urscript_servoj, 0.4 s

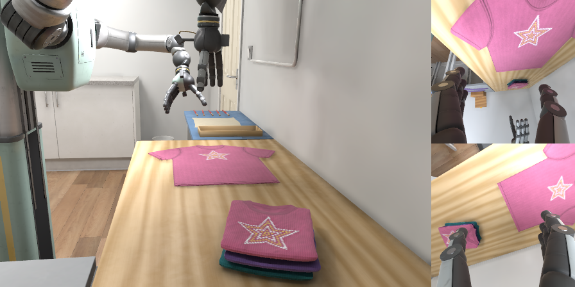R joints 135 34 -123 109 -74 33 88, 499 -197 311, 0 0 -100, 32 95 -1, 126, tips 0 -75 145, 23 74 147, 0 74 147, -23 74 147. L joints 76 72 -80 121 -53 21 -45, 452 164 194, 4 -70 -71, 99 -9 14, 126, tips 0 76 145, 23 -74 147, 0 -74 147, -23 -74 147. Torso joints 742. Base. Camera 402 -1136 398, 13 96 -27, 99 -13 3
servoj([2.3590, 0.5938, -2.1416, 1.9014, -1.2916, 0.5697, 1.5285]) # right
rq_move(0) # right
set_thumb([0.000, -0.075, 0.145]) # right
set_index([0.023, 0.074, 0.147]) # right
set_middle([0.000, 0.074, 0.147]) # right
set_ring([-0.023, 0.074, 0.147]) # right
servoj([1.3255, 1.2515, -1.3927, 2.1093, -0.9290, 0.3718, -0.7789]) # left
rq_move(0) # left
set_thumb([0.000, 0.076, 0.145]) # left
set_index([0.023, -0.074, 0.147]) # left
set_middle([0.000, -0.074, 0.147]) # left
set_ring([-0.023, -0.074, 0.147]) # left
set_torso([0.742])
set_base([0.000, 0.000, 0.0000])

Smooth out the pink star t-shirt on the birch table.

servoj([2.3598, 0.5946, -2.1411, 1.9028, -1.2918, 0.5702, 1.5292]) # right
servoj([1.5972, 1.0695, -1.6698, 2.0915, -1.0117, 0.3318, -0.6165]) # left
set_base([0.000, 0.000, 0.0007])
